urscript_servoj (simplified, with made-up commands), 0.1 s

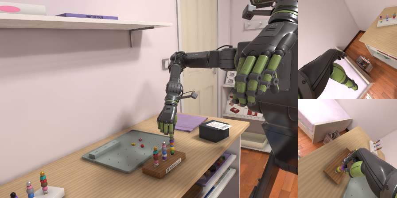R joints 95 86 -122 130 -123 34 -157, 358 -275 115, 0 0 -100, 83 56 0, 0, tips 10 36 125, 20 58 126, 6 45 75, -10 41 67, -21 39 60. L joints 80 42 -41 105 60 -109 43, 509 227 404, 0 0 -100, -100 0 0, 96, tips 15 12 123, 21 -106 124, 4 -106 125, -13 -107 122, -28 -104 102. Torso joints 448. Base. Camera 934 502 511, -51 -83 -22, -84 53 -7
right: servoj([1.6559, 1.4990, -2.1293, 2.2758, -2.1461, 0.5920, -2.7342])
right: rq_move(254)
right: set_thumb([0.010, 0.036, 0.125])
right: set_index([0.020, 0.058, 0.126])
right: set_middle([0.006, 0.045, 0.075])
right: set_ring([-0.010, 0.041, 0.067])
right: set_little([-0.021, 0.039, 0.060])
left: servoj([1.4047, 0.7384, -0.7242, 1.8362, 1.0539, -1.9030, 0.7574])
left: rq_move(0)
left: set_thumb([0.015, 0.012, 0.123])
left: set_index([0.021, -0.106, 0.124])
left: set_middle([0.004, -0.106, 0.125])
left: set_ring([-0.013, -0.107, 0.122])
left: set_little([-0.028, -0.104, 0.102])
set_torso([0.448])
set_base([0.000, 0.000, 0.0000])

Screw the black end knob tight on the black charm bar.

right: rq_move(255)
right: set_thumb([0.018, 0.043, 0.122])
right: set_index([0.018, 0.051, 0.123])
set_base([0.000, 0.000, 0.0001])
